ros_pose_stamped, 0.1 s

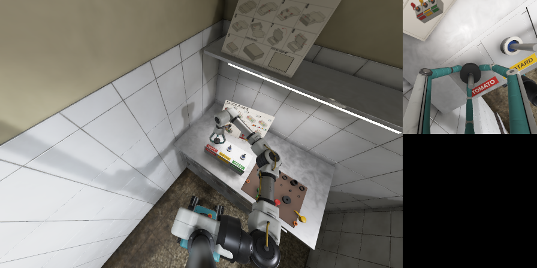R 598 68 146, 0 1 -100, -99 -12 0, 47, tips 0 -29 199, 27 16 199, -26 14 199. Base. Camera 51 20 1096, 51 17 -85, 31 -95 0
pose: {position: {x: 0.5984, y: 0.0681, z: 0.1461}, orientation: {x: -0.749, y: 0.663, z: 0.001, w: 0.003}}
gripper: {position: 0.0473}
thumb: {thumb_x: 0.0000, thumb_y: -0.0289, thumb_z: 0.1991}
index: {index_x: 0.0273, index_y: 0.0160, index_z: 0.1987}
middle: {middle_x: -0.0262, middle_y: 0.0137, middle_z: 0.1994}
base: {forward: 0.0000, left: 0.0000, turn_left: 0.000}

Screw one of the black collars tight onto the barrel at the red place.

pose: {position: {x: 0.5973, y: 0.0653, z: 0.1459}, orientation: {x: -0.537, y: 0.844, z: 0.001, w: 0.003}}
gripper: {position: 0.0327}
thumb: {thumb_x: 0.0000, thumb_y: -0.0163, thumb_z: 0.1961}
index: {index_x: 0.0138, index_y: 0.0089, index_z: 0.1951}
middle: {middle_x: -0.0120, middle_y: 0.0072, middle_z: 0.1950}
base: {forward: -0.0001, left: 0.0001, turn_left: 0.000}
